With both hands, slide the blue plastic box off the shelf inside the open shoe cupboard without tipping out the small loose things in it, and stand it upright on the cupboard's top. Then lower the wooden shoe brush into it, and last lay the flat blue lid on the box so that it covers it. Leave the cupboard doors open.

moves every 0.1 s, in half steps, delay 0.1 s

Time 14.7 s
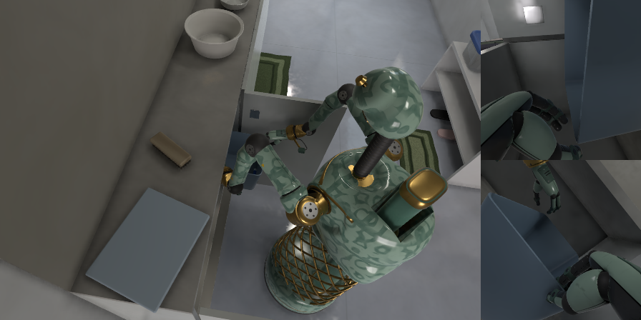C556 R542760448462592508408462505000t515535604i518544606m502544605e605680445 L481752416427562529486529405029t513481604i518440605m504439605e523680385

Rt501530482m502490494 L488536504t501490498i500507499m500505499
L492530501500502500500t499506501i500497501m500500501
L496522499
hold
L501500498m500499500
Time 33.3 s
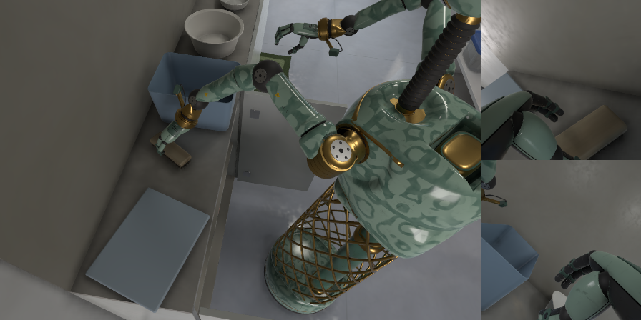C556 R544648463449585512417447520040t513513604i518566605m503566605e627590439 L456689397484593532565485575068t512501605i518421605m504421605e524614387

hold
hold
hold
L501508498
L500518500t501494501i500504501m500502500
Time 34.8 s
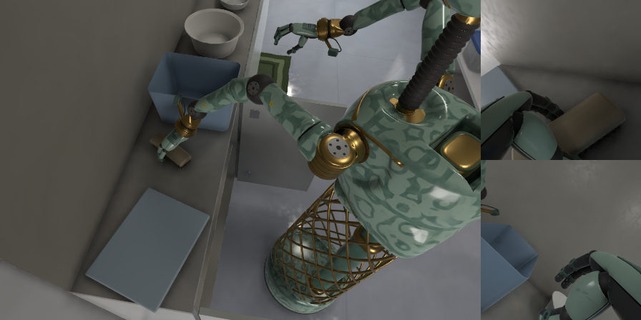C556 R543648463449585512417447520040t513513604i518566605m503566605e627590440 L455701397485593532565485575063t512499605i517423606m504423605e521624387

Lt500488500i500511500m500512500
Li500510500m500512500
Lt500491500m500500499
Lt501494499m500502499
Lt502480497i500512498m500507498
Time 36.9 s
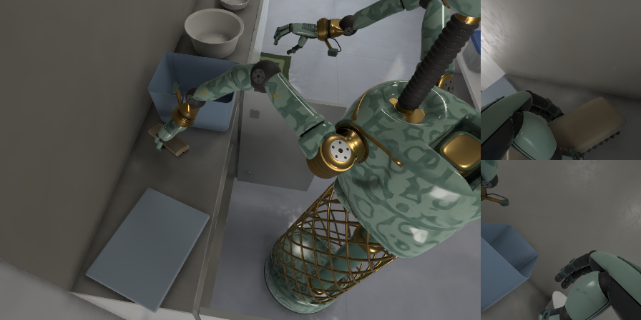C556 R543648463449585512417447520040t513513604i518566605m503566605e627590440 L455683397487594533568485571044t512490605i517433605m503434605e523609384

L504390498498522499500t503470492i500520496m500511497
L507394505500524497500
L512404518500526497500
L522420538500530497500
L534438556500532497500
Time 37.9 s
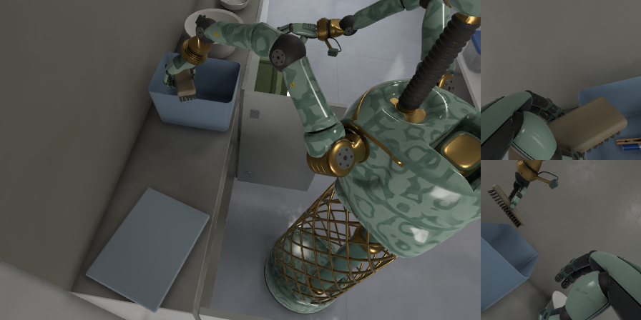C556 R543648463449585512417447520040t513513604i518566605m503566605e627590440 L472647429512594531596481520044t512490604i518433605m503434605e531593379

L555518581501542496500
L552530569501542496500
L544538556502538494500
L531534536501528496500
L521526519501518498500t504469492m501511497
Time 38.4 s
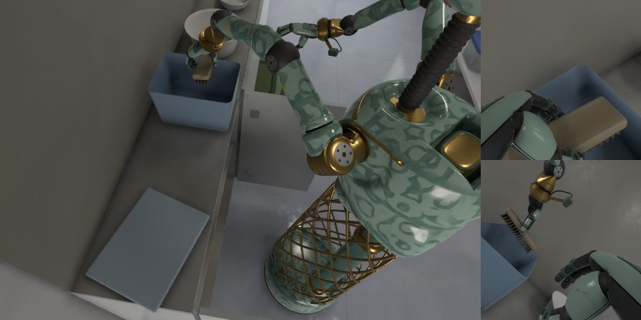C556 R544648463449585512417447520040t513513604i518566605m503566605e627590440 L483654444525594524597477489044t512490604i518433605m503434605e530602385

L513514506501510498500
hold
hold
hold
hold
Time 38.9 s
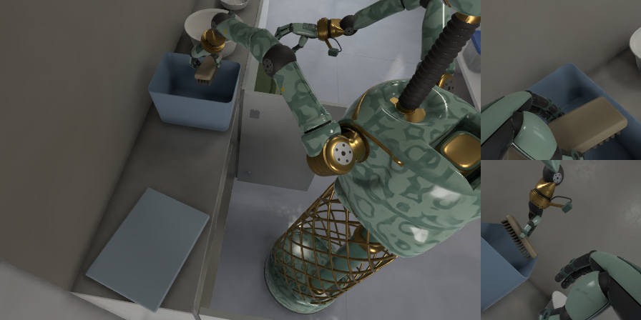C556 R544648463449585512417447520040t513513604i518566605m503566605e627590439 L484656446526594523596477485044t512490604i518433605m504434605e529604385

hold
L506502492
L505502489
hold
hold
L505500493
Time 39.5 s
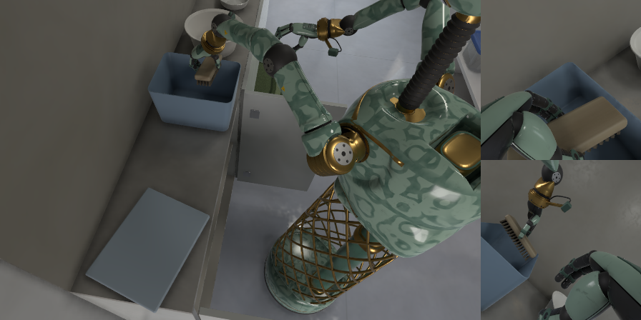C556 R544648463449585512417447520040t513513604i518566605m503566605e627590440 L485656445526594523596477485044t512490604i518433605m504434605e529603385

hold
L507506493501498498500
L516522492501496491500
L520544492500496486500
L520570492500496486500
L516588492500498490500
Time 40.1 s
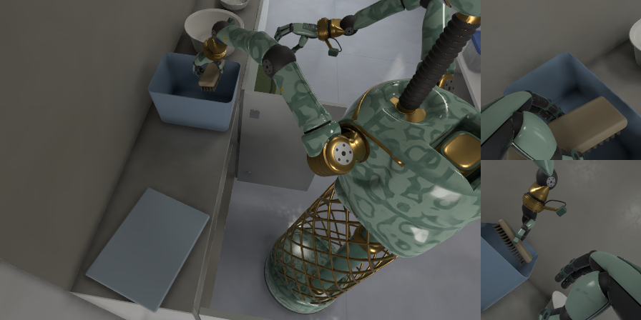C556 R544648463449585512417447520040t513513604i518566605m503566605e627590440 L488668445534591525594468488044t512490604i518433605m504434605e528605386

L509596494501498496500
L506598495
L503594495
L503582495t505469492i498521495
L505562493
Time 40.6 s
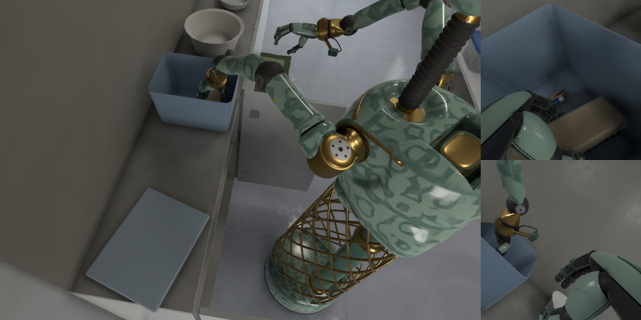C556 R543648463449585512417447520040t513513604i518566605m503566605e627590439 L489694445535590525593466489044t513490604i518433605m503434605e526620389

L505542493
L505526493
L505516493t501480497i500513498m501506499
Lt500496500i500502500m500501500
Lt500501500i500499500m500499500
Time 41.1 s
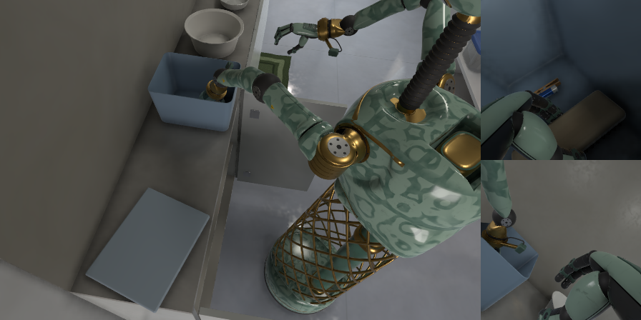C556 R544648463449585512417447520040t513513604i518566605m503566605e627590440 L489699445535590525594467489046t514491605i517432605m503433606e525627390

L502500494t500502499i500498500m500498499
Lt500503499i500497500m500496499
L505498493t500506499i500494500m500494499
Lt500509500i500490500m500492500
Lt499506500i500494500
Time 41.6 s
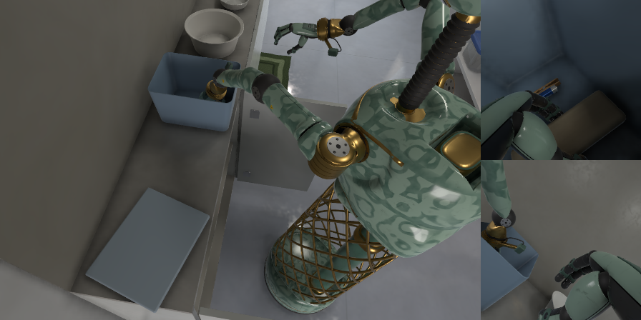C556 R544648463449585512417447520040t513513604i518566605m503566605e627590440 L489699445535590525594467489062t514499604i517423605m503426605e525627390

Lt499501500i500498500
Lt499498500
hold
Lt500499501
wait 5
L505496493
hold
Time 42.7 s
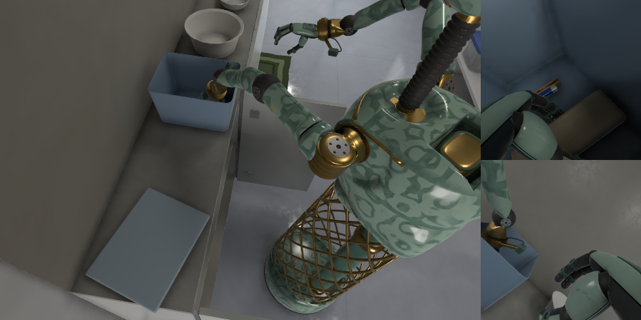C556 R544648463449585512417447520040t513513604i518566605m503566605e627590440 L489699445535590525594467489062t513498605i517423605m503424605e525627390

hold
L502486494t500501500m500499500
L500474493
L500458493m500499500
L502444494
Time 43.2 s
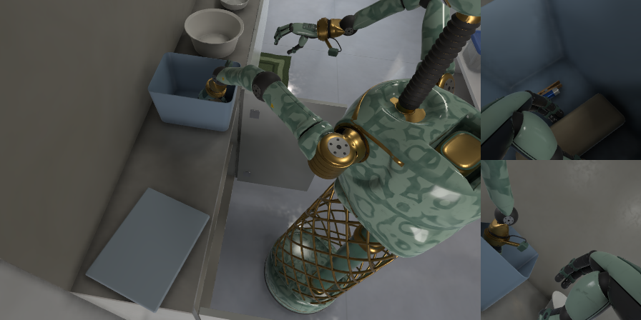C556 R543648463449585512417447520040t513513604i518566605m503566605e627590440 L488694445535590525594467489063t513499605i517423605m503423605e525622389

L502430494
L502420494
L502416494i500499500
L503414492
L499418477496504502500
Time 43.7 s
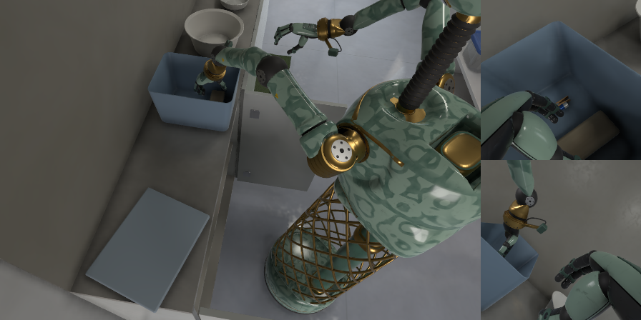C556 R544648463449585512417447520040t513513604i518566605m503566605e627590440 L488672445535590525594467489064t513499605i517422605m503423605e527609387

L494424457490506507500t500505500i500495500m500495500
L486434426484508513500t500511498i500489499m500488500
L477444398476512517500
L469460370471514521500
R501500496 L463476351467516523500
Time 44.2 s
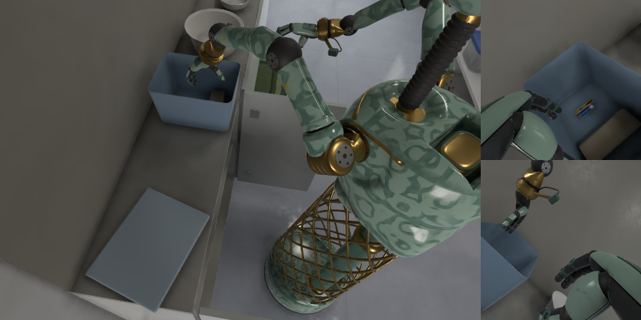C556 R544648463449585512417447520040t513513604i518566605m503566605e627590440 L483656427526596509596476485081t513509603i517412604m503412605e532590377

L462492346465516522500m500499500e505462452
L464508347467516523500t500501500
L467522354469514520500
L470530363472512519500
L472538370473512518500
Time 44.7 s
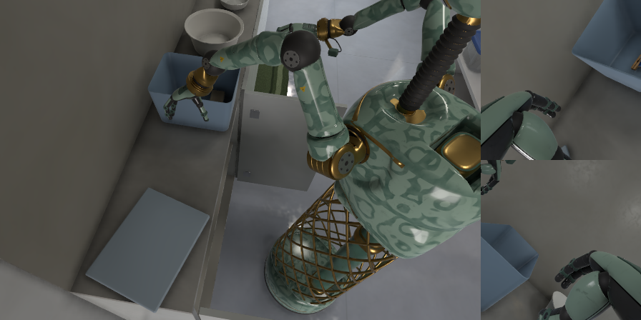C556 R543648463449585512417447520040t513513604i518566605m503566605e627591440 L472657385505598480597490477081t513511603i517411604m503411605e533582366

L474542374474512516500
L477546381477510515500
L479550385480510515500
L479554387481510513500
L482556391481508513500
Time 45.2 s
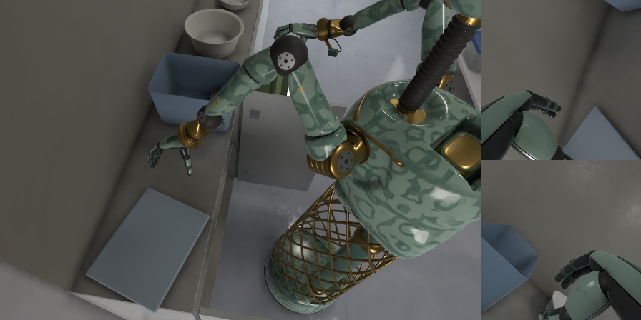C556 R543648463449585512417447520040t513513604i518566605m503566605e627591440 L463671349487591460594499467081t513511603i517411604m503411605e525591370

L482558394481508513500
L484558398484508513500
L486552409485508511500
L490542424486506510500
L495528445490504507500
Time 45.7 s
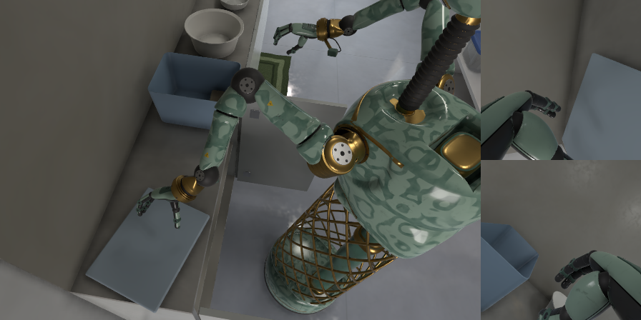C556 R543648463449585512417447520040t513513604i518566605m503566605e627591440 L458685325477583449592502461081t513511603i517411604m503411605e509612369

L498518464494502505500
L502508484
hold
L503500500
hold
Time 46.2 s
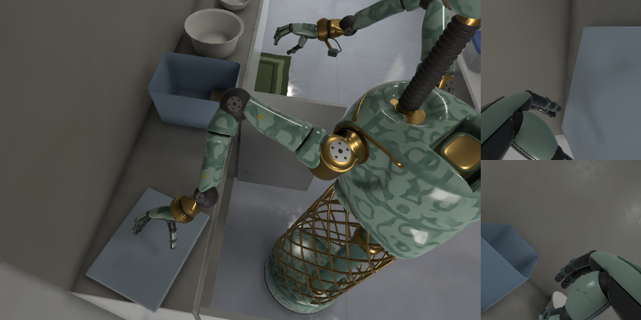C556 R543648463449585512417447520040t513513604i518566605m503566605e627591440 L457688319473580447592504460081t513511603i517411604m503411605e507617367

hold
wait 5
L503498500
hold
hold
hold
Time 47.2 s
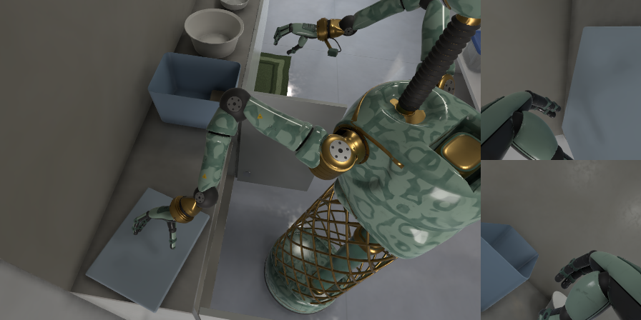C556 R543648463449585512417447520040t513513604i518566605m503566605e627591440 L457688319474580447592504460081t513511603i517411604m503411605e507617367

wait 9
L503500500
L502510501
L502524504
L501538506
L500544507
L501538506
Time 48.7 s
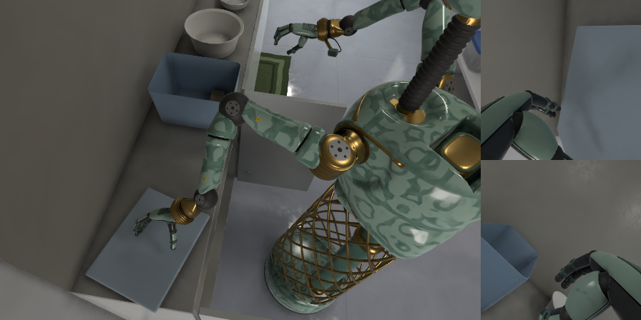C556 R543648463449585512417447520040t513513604i518566605m503566605e627591440 L456696320473580446592504460081t513511603i517411604m503411605e506624367

L502528504
L502518501
L503510500
hold
L503500500
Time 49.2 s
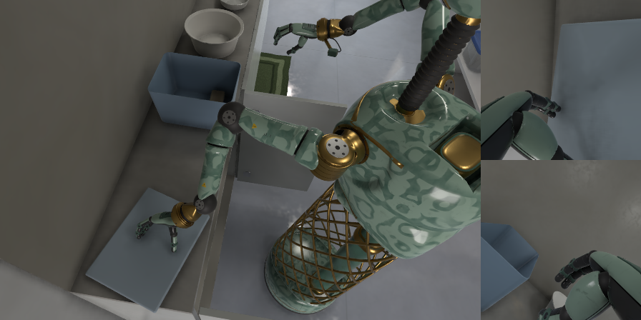C556 R543648463449585512417447520040t513513604i518566605m503566605e627591440 L456701320474580446592504460081t513511603i517411604m503411605e505628367

hold
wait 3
L503500502
L502500504
L502500504t501499500
hold
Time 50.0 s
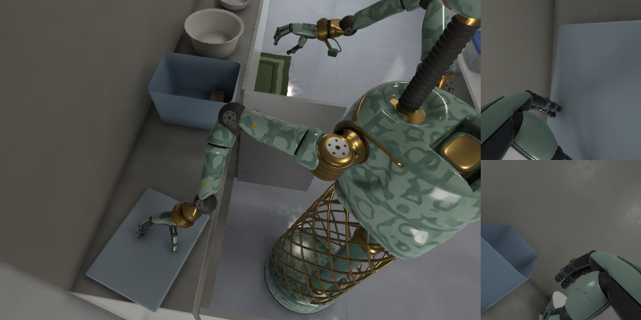C556 R543648463449585512417447520040t513513604i518566605m503566605e627591440 L456701321474580447592504460081t512511603i517411604m503411605e506628367

hold
Li501500500
hold
Lt502498500
hold
Lt502497500
Lt502496501
L501504498t503496501
L501506498
L503506500i500499500
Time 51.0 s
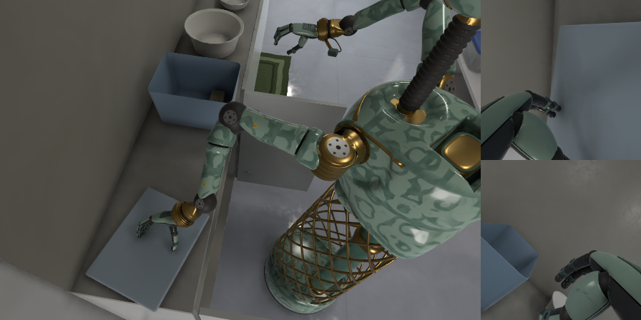C556 R543648463449585512417447520040t513513604i518566605m503566605e627591440 L456701321474580446592503460081t512509603i518411604m503411605e505628367

L501506498
hold
Lt506498501i501501500
hold
Lt507498501
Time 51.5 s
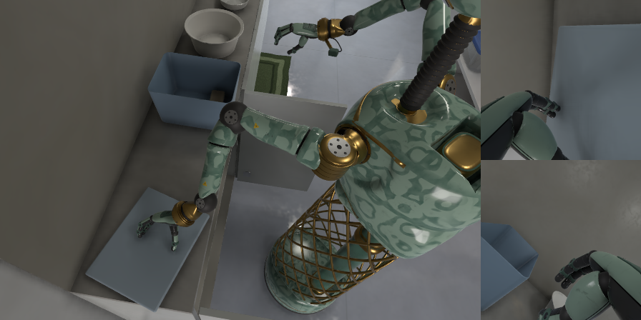C556 R544648463449585512417447520040t513513604i518566605m503566605e627591440 L456701321474580446592504460081t511508603i517410604m503411605e506628367

hold
Li501501500
Lt508497501i501503501
Li501504501
Lt509497501i501506502
Li501507502
Li501508502
Lt509497500i501509502
Li502509502
Lt509497501i502510503
Lt509498501i502510503
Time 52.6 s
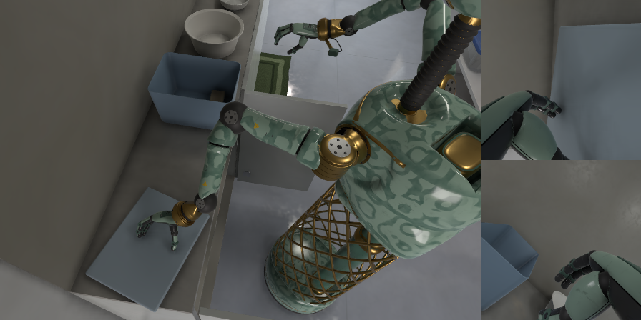C556 R544648463449585512417447520040t513513604i518566605m503566605e627591440 L456701321473580446592504460081t513508603i517416605m503411605e506628367

L501508496500500500500i502509502
hold
hold
L510510497t509498500i502506501
L520510499
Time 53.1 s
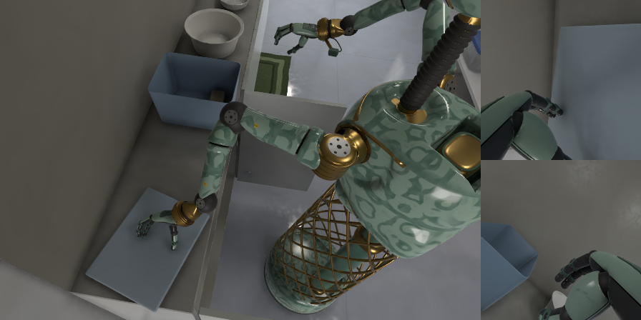C556 R544648463449585512417447520040t513513604i518566605m503566605e627591440 L456701322472580446591504460081t513508603i517419606m503411605e506628368

L535510503
L548510505i502505501
L560512506
L569512507
L567512506
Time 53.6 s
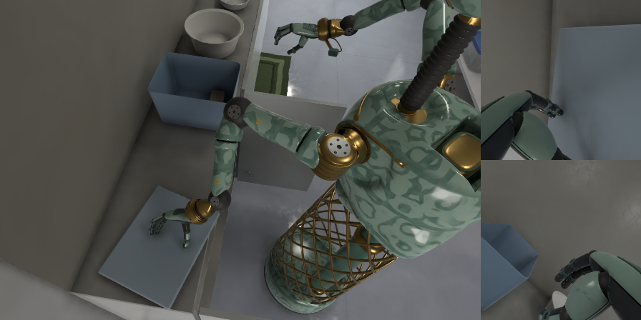C556 R544648463449585512417447520040t513513604i518566605m503566605e627591440 L470701324472580446591504460079t513507603i517419606m503411605e509629373

L557510503i503504501
L540510502i503503501
L527512500
L516512499t508501499i502503500
Li502502500
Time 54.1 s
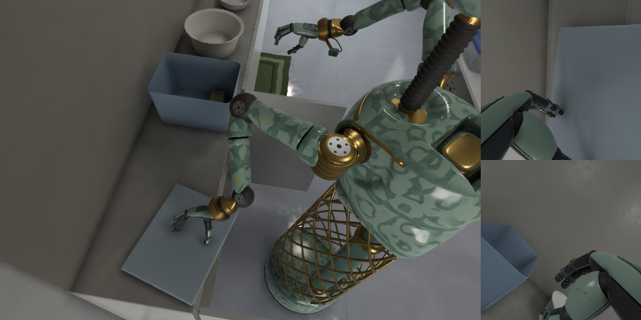C556 R544648463449585512417447520040t513513604i518566605m503566605e627591440 L479700326473580446592504460078t513506603i517419606m503411605e511630377

Lt507501500
Lt509500500i503502500
Lt508500500
Lt506500500
Lt505500500i503504502
Lt504500500i503505502
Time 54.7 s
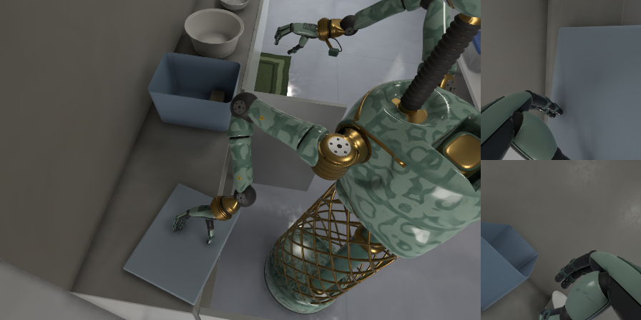C556 R544648463449585512417447520040t513513604i518566605m503566605e627591440 L479701326473580446592504460079t513507603i517419606m503411605e511630377

Li503504501
Li503503500
Li503502500
Li504501500
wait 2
Li504502501
Li504503501
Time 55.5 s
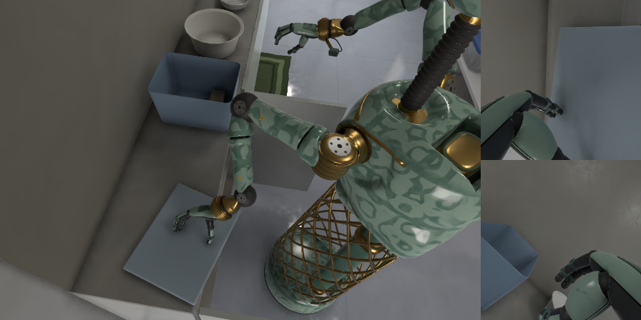C556 R544648463449585512417447520040t513513604i518566605m503566605e626591440 L479701326473580446592505460080t513507603i517418606m503411605e511630376

hold
hold
hold
Li504502500
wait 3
Li503504501
L502506494e503508502
L503496492i503505502e504500505
L505482493501502496500i503505501
L508470496500502490500t500501501i501503501
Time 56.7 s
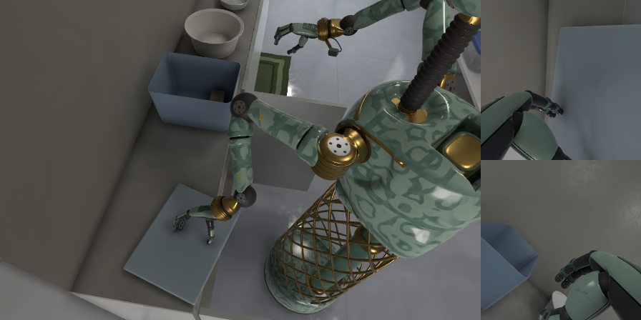C556 R543648463449585512417447520040t513513604i518566605m503566605e626591440 L479700325473580447592504460079t516507603i520421607m503411605e511629377

L513470502501504481500t497485503i498505500m500508500
L520476514499506470500t496482502i497506499m500512500
L527488524498508457500t497486500i498504498m500512500
L532500530498512444500t499492499i499503498m500512500
L540502531492516438500t500498499m500512500
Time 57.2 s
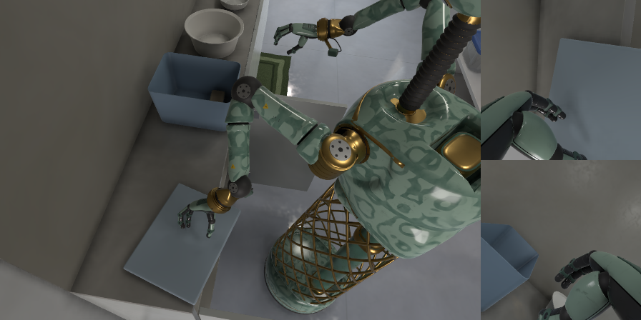C556 R544648463449585512417447520040t513513604i518566605m503566605e627590440 L486695330499585447584472454052t513491604i518429606m503424605e513611375

L550498526488520437500t500497500i500504500m500505500
L552494517484522442500i500504500m500505500
L542490510482526456500t500493500i500505500m500501500
L537488507483528466500t500499500i500502500m500503500e486468358
L544486504479534463500e491498413
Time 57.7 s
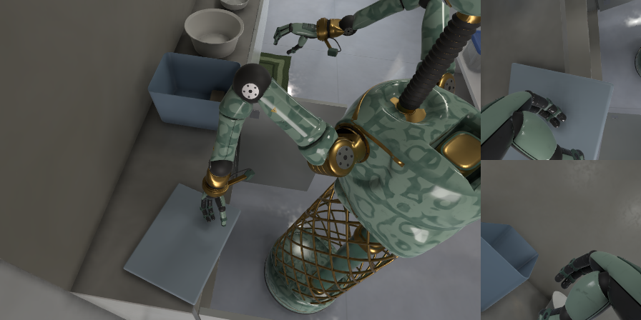C556 R543648463449585512417447520040t513513604i518566605m503566605e627591440 L497693334522571434553434447040t513486604i518434605m503432605e512593348

L550484501475540460500e490512466
L545484502471546465500
L539488501469552471500t500501500
L530494502469556478500
L521500505472558485500
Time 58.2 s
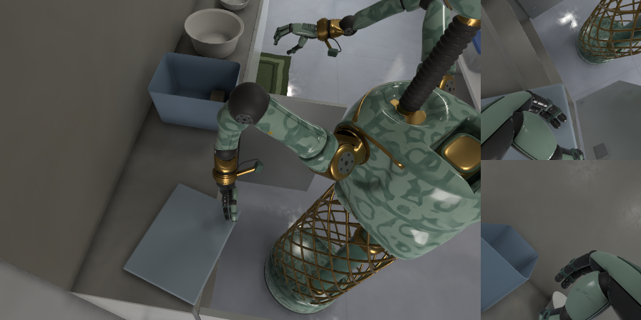C556 R543648463449585512417447520040t513513604i518566605m503566605e627591440 L507688334506545411507411455041t513488604i518434605m503434605e511595352

L514506515474558491500e510526583
L511514525478560499500e518534592
L511522537484560506500
L513530551487560508500
L517530556491556509500
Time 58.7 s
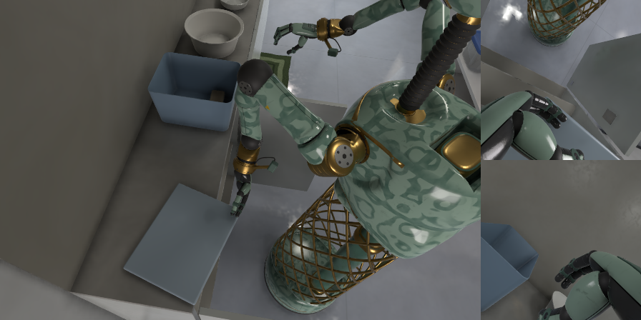C556 R543648463449585512417448520040t513513604i518566605m503566605e627591440 L508691341455524414487403480042t513488604i518434605m503434605e520605379

L517528556496548509500
L515522545497534508500
L511514530499524504500
L505508513500514503500
hold
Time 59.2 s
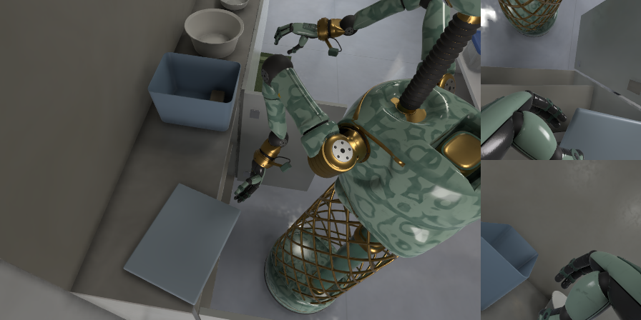C556 R544648463449585512417447520040t513513604i518566605m503566605e627591440 L510696355426516435488401489042t513488604i518434605m503434605e530614391

hold
hold
hold
hold
hold
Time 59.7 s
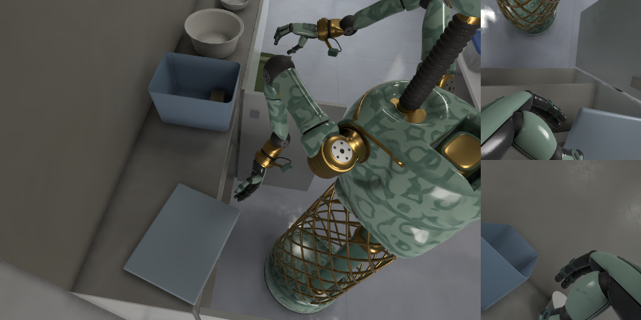C556 R543648463449585512417447520040t513513604i518566605m503566605e627591440 L510697355426516435488401489042t513488604i518434605m503434605e530614390

L499502494
hold
L500500497
hold
hold
L497512493497500505500
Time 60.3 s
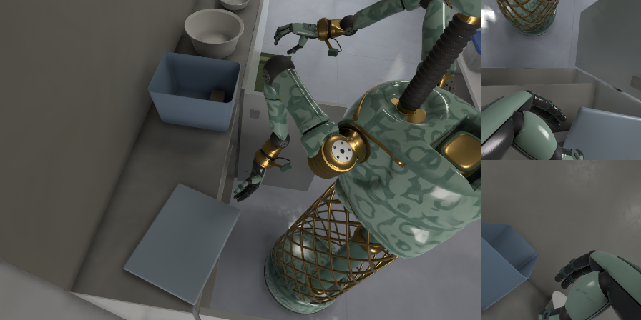C556 R543648463449585512417447520040t513513604i518566605m503566605e627591440 L510697355426516435488401489042t513488604i518434605m503434605e530614390

L492526487491500509500
L486536482488500514500t500495500i500503500m500502500
L481540479487500515500t500498500i500502500
L477528477490502510500t500494500i500504500m500503500
L477512474495502507500t500501500i500499500m500501500e484526491
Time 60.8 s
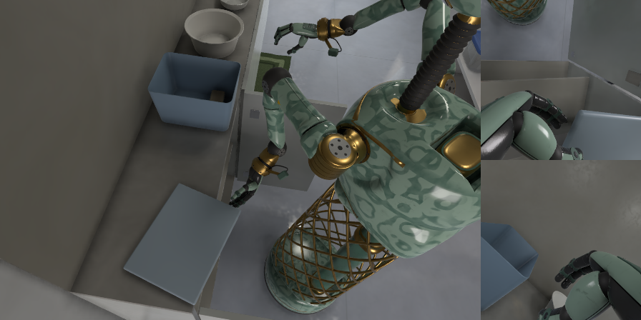C556 R543648463449585512417447520040t513513604i518566605m503566605e627591440 L505704351425501434499400499036t513485604i518436605m503436605e531628393

L475504473t500501500i500499500
L475502473m500499500
L479500478
L487500484
L494500491
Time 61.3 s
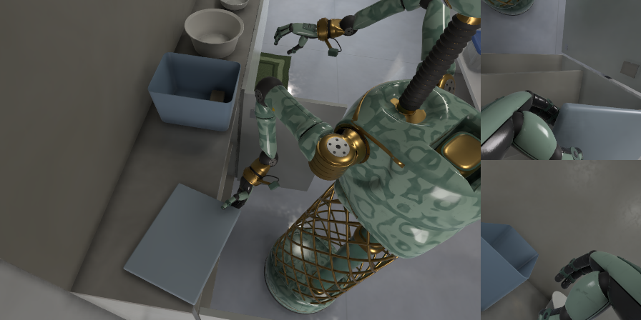C556 R543648463449585512417447520040t513513604i518566605m503566605e627591440 L499705345424500434500400500038t513486604i518435605m503435605e526630390

hold
hold
Lt500496500i500504500m500505500
Lt500495500i500505500
Lt500495500i500505500m500505500
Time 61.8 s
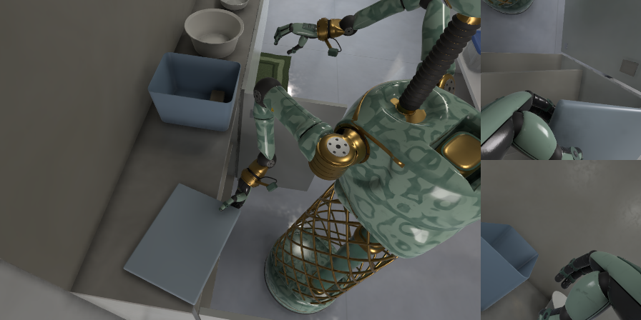C556 R543648463449585512417447520040t513513604i518566605m503566605e627591440 L499705345424500435500400500032t513483604i518438605m503439605e526630390

Lt500496500i500505500m500505500
Lt500496500i500505500m500505500
Lt500496500i500505500m500505500
Lt500496500i500505500m500506500
Lt500496500i500505500m500506500
